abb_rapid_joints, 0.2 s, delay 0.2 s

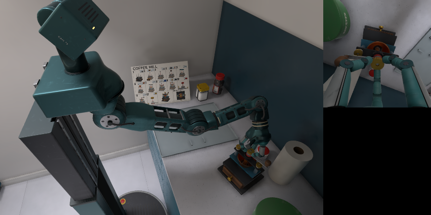R joints 0 60 48 -41 -102 -104, 657 -69 220, 0 0 -100, -6 100 0, 29, tips 0 -22 152, 20 12 152, -20 12 153. Torso joints 810. Base. Camera 181 -501 991, 11 72 -68, 98 -19 -4
MoveAbsJ [-0.3,59.9,47.9,-41.2,-101.7,-103.9], vmax, fine, tool0;
g_MoveTo 28.6;
Set_thumb [0.0,-21.7,151.8];
Set_index [20.0,11.6,152.3];
Set_middle [-20.0,11.5,152.7];
Set_torso [810.3];
Set_base [0.0,0.0,0.0];

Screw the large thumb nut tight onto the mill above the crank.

MoveAbsJ [-0.3,60.2,47.4,-41.3,-102.1,-103.2], vmax, fine, tool0;
g_MoveTo 38.3;
Set_thumb [0.0,-29.2,151.5];
Set_index [26.3,14.8,152.0];
Set_middle [-26.6,15.5,152.4];
Set_base [0.1,0.0,0.0];
